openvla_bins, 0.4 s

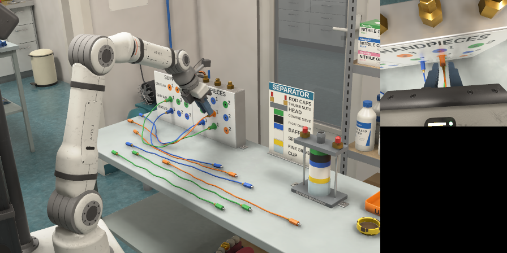R 57 -56 1742, 45 66 60, 61 26 -75, 19. Base. Camera 722, -6 -93 -37

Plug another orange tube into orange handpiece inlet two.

134 148 71 132 204 160 45 128 128 128
